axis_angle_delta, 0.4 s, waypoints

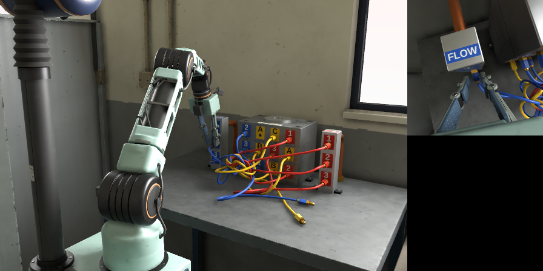R 678 222 127, 32 0 -95, -1 -100 0, 30. Base. Camera -515 -555 474, 81 55 -23, 56 -83 0

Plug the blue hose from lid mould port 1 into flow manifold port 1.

position: -3.2 -2.2 6.0; rotation: 0.08 0.21 -0.97 7.7
base: 0.0 0.0 0.0
